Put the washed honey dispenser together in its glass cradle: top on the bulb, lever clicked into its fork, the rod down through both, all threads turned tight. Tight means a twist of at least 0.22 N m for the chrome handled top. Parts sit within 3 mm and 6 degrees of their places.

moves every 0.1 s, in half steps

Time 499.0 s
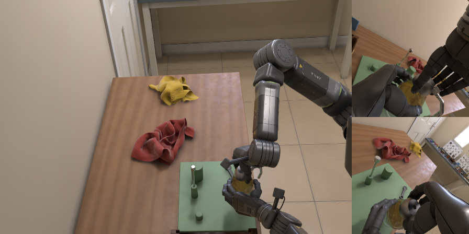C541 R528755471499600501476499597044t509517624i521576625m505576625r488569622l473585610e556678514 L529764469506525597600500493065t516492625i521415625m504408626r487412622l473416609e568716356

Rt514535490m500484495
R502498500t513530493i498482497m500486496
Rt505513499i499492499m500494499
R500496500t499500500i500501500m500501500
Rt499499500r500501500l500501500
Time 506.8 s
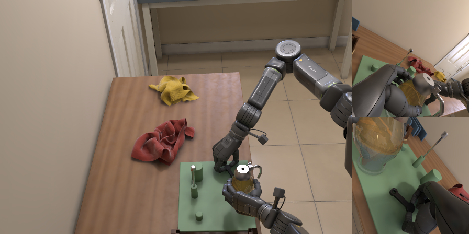C541 R520789506500600499414500448010t517528607i518563608m506543575r490540566l479539560e585723582 L529764469506526597600500494065t516492625i521415625m504408626r488412622l473416609e568715356

Rt501504498i501496498m500500497r500500498l500500498
R504500499t501507497i501493497r500500497
Rt501508497i501492496m500500497r500500497l501500497
Rt501509497i502491496m500500497r500500497
R502490500i502490496m500500497r500500497l501500498
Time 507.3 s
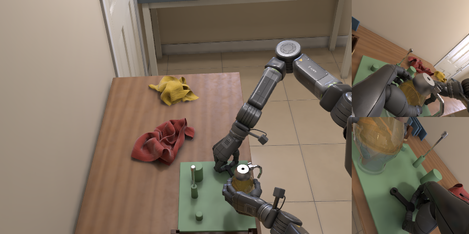C541 R520789506500600499414500449008t518530606i518563607m506544571r490540562l479539557e585723582 L529764469506526597600500494065t516492625i521415625m504408626r488412622l473416609e568715356

R502466500m500500497r500500497l500500498
R503440497500504502500m500500497r500500497l500500498
R505428495500514500500
R506424492500524500500m500500497r500501497l500501498
R507426488500532500500
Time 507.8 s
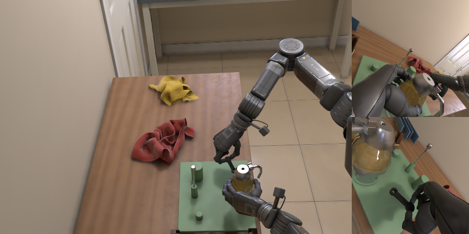C541 R520775506500600499410499457008t518530606i518563608m506544566r490540559l479540554e586720582 L529764469506526597600500494065t516492625i521415625m504408626r488412622l473416609e568715356

R509432487502538500500m500500497l500501498
R509434487502540500500
R509434487500538500500t500508496m500501498r500501499l500501499
R510434489500538500500e475454475
R510434489500540500500
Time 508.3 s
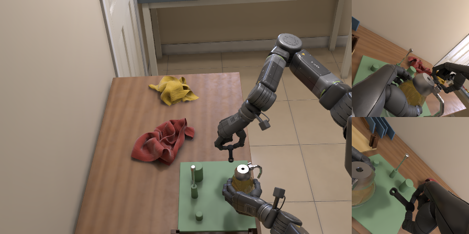C541 R522758503500600500400500491008t518530606i518563608m506544563r490541557l478541552e581712578 L529764469506526597600500494065t516492625i521415625m504408626r488412622l473416609e568715356

R509434487500540500500r499502499l500501499
R511438485500538500500
R514444482502540500500
R518456475502540500500
R522468466500540500500e470440446
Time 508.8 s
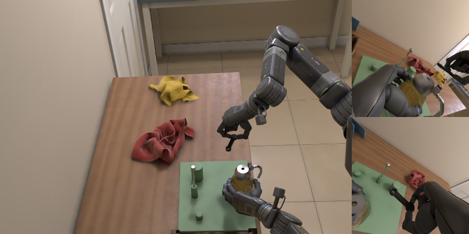C541 R525743499499600500404499528008t518530606i518563608m506545563r490543556l478542551e573698568 L529764469506526597600500494065t516492625i521415625m504408626r488412622l473416609e568715356

R529482460500538500500
R536492454500538500500
R538500447500540498500
R538504445500540498500e471446415
R540506445500540500500e484438409
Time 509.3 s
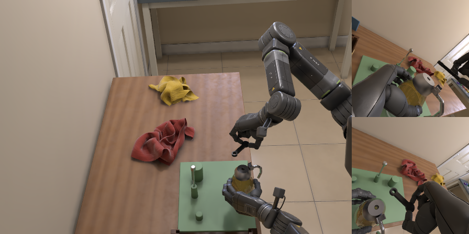C541 R534742487500600500420500560008t518530606i518563608m506545563r490543556l478542551e565684549 L529764469506526597600500494065t516492625i521415625m504408626r488412622l473416609e568715357

R540504447500540500500e488446408
R537508452500538500500e494452411
R526518465500536500500e498462426
R518524479500530500500e493482448
R508522490498520499500e489500472
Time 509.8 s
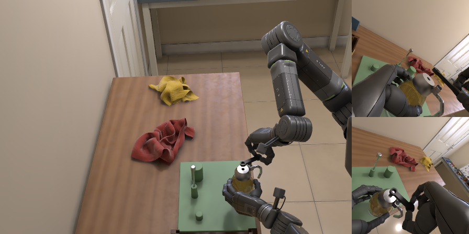C541 R542746477499600500444499583008t518530606i518563608m506545563r490543556l478542551e564673529 L529764469506525597600500494065t516492625i521415625m504408626r488412622l473416609e568715357

R502516500498512499500
R500506502
hold
hold
R505500495500504502500
